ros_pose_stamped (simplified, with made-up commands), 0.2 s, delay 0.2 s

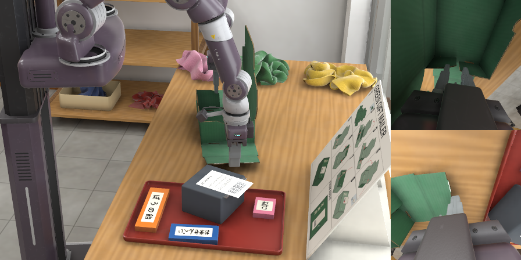R 442 -277 36, 0 3 -100, 0 -100 -3, 0. L 446 112 80, 2 0 -100, -100 0 -2, 31. Base. Camera 262 -1771 896, 5 89 -45, 100 -5 0
right_pose: {position: {x: 0.4422, y: -0.2771, z: 0.0358}, orientation: {x: -1.000, y: 0.002, z: 0.001, w: 0.014}}
right_gripper: {position: 0.0000}
left_pose: {position: {x: 0.4456, y: 0.1119, z: 0.0804}, orientation: {x: -0.707, y: 0.707, z: -0.007, w: 0.006}}
left_gripper: {position: 0.0306}
base: {forward: 0.0000, left: 0.0000, turn_left: 0.000}

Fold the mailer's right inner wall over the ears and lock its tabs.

right_pose: {position: {x: 0.4426, y: -0.2522, z: 0.0750}, orientation: {x: -0.996, y: 0.002, z: 0.001, w: 0.094}}
left_pose: {position: {x: 0.4441, y: 0.1128, z: 0.0702}, orientation: {x: -0.707, y: 0.707, z: -0.003, w: 0.002}}
left_gripper: {position: 0.0320}
base: {forward: -0.0001, left: 0.0001, turn_left: 0.000}
